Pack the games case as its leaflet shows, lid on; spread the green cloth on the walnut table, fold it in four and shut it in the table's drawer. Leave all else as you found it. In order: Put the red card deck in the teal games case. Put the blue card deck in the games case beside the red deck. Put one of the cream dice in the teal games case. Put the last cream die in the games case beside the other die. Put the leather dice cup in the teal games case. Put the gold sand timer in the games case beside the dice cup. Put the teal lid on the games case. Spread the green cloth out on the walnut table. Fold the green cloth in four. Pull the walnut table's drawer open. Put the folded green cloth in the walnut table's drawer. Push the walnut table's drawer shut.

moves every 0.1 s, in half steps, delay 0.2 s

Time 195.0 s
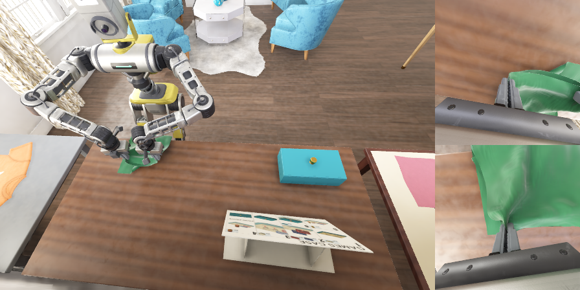C555 R372704377500599510600499507004e309626399 L412705375501600510400500509003e477639399

R496538467 L501540467
R495536469 L500538469
R497530474 L499530475
R498522481 L500520482
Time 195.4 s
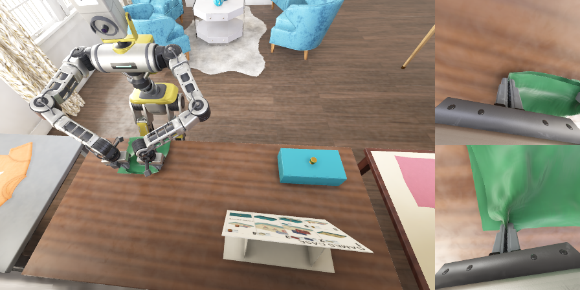C555 R370713369500599510600499507004e313632399 L412713367501599511400500509003e472643398

R500510491 L501510489
R499502497
hold
hold
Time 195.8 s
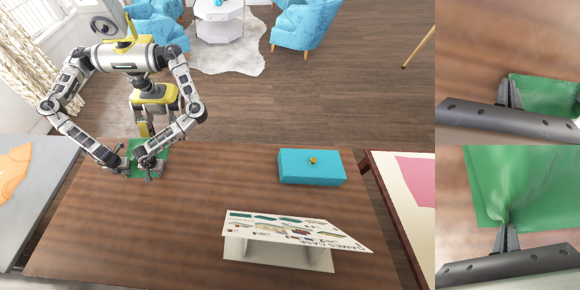C555 R370718365500599510600499507004e315636399 L412718363501599510400500509003e468645398

R496500498498500499510 L503498499497500501511
R494498499498500499525 L507498499497500501526
R491498500497500501500 L507498499497500501500
R491494500496500500505 L507494499496500500505
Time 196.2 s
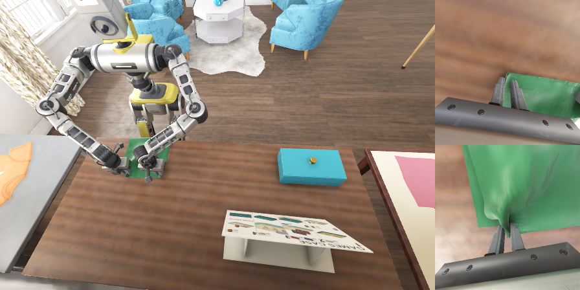C555 R369718365501600509600498507027e315636399 L412718363501600509400500509027e469645398

R491476500494500499500e479474501 L509476500493498501500
R492454503491502500503 L509454500491500500503
R494444508490508502500 L509444504491506500500
R493444514493516501506 L506444514493514501506e527466504
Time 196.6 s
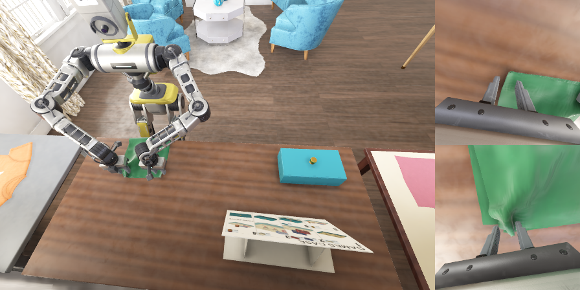C555 R367714365501600505600499507037e312633399 L414715363500600505400500509037e472644399

R495454529497532501500 L505454527496528500500
R495466542499546502506 L504466538497542501506
R496476549499556502500e477476506 L504476547500552500500
R496480552500562500506e477480506 L505480549500556500506
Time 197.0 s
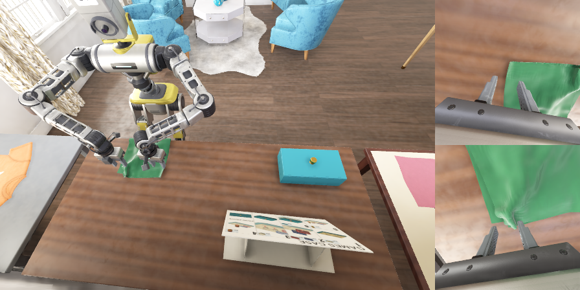C555 R366704370500600500599500489049e306625400 L415704367500600500403500525049e478637400

R495482555501564498500e478484509 L505482552502558501500e511492510
R495480555500566500507 L503482553502558501507e519486512
R497482556502566501500 L503482553500558500500
R497482555502564501506 L505480552500558500506
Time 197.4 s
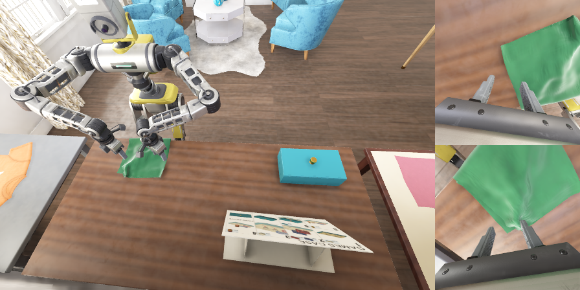C555 R365699382500600499584499446062e301620402 L416699378500600500422500563062e483635403

R496480554502564501500 L503480553501558498500
R496480554500566500506 L503482553501558498506
R495482555500566500500e490488506 L504482551502558501500
R497482556503564499505e493488505 L504482551502556501505
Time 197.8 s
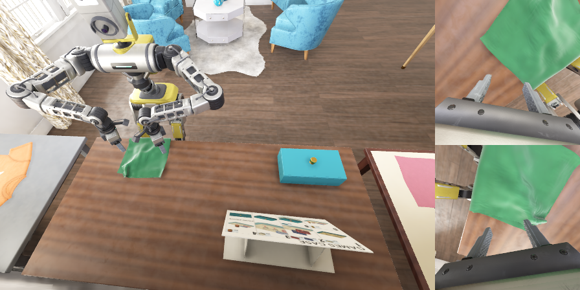C555 R365695394500600500548500413074e297619404 L417695390500600499457501590074e487632405

R497484550503558499500 L504482547501552498500
R497486541500550500500 L503486539501544498500
R496490530500536500500 L502490528500530500500
R498494517502522501500 L501494516500518500500
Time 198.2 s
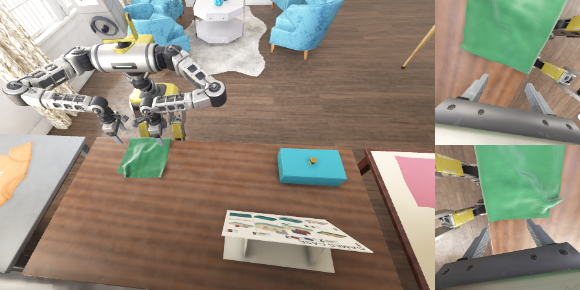C555 R364691405500600500505500400079e295616405 L418691400500600500496500600079e490630407

R500498509502510501500 L501498507500510500500
R501500503
L500500500
hold
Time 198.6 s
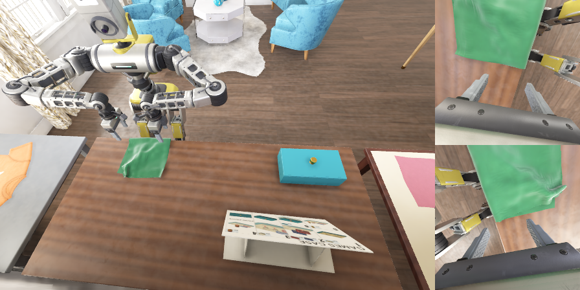C555 R364690408500600500490500400079e294616405 L419690403500600500510500600079e491629407

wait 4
R500512504498502499497 L497512505500500500496
R501526512497506501487 L493526514497500501485
R501542521495508502500 L490544524496500500500
R503556526493510501491 L488556530493500501489e486528493
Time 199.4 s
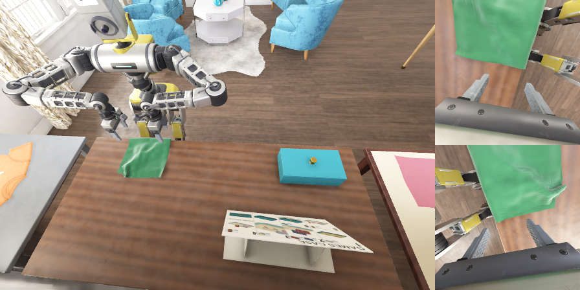C555 R364691409500600500490500401076e294617405 L419691404500600500509500600075e491630407

R504564529493512501500 L486564533493498501500
R504566529493512501490 L485564535493498501488
R504564529493512501500 L487564536493500501500
R503562526493512501494e524548496 L487562531493500501494
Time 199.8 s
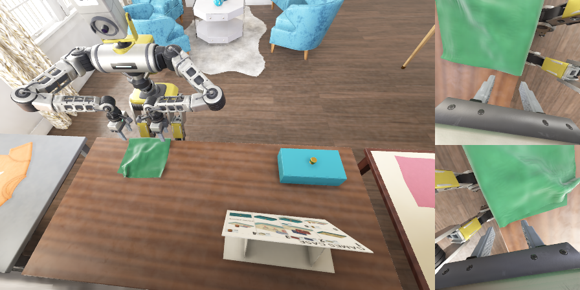C555 R365702414499600495483495402057e298625403 L416702410500600495509505600053e487636406

R500554518494508499500e518538500 L490554520
R501544507497504501500 L496544509497500501500
R500530496500502500500 L499530497
R499518488 L501518489
